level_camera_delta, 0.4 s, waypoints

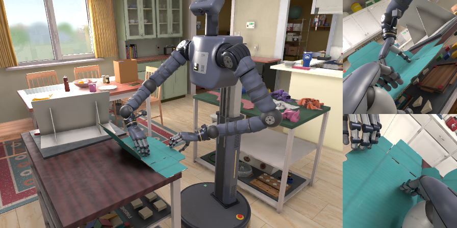R -175 634 1183, 2 100 -4, 62 -4 -78, 96, tips 15 -13 122, 21 104 125, 4 105 126, -13 105 122, -28 100 104. L 9 644 1222, -61 79 -4, 79 61 5, 49, tips 15 -15 124, 21 -79 126, 4 -79 125, -12 -80 122, -28 -82 109. Base. Camera 1468, -1 34 94, 100 2 0

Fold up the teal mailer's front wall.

R503516504501499498493t502508502i500500500m501497501r500500500l499502498 L493501496500500500501t500500500i500500500m500501500r500500500 B500500500
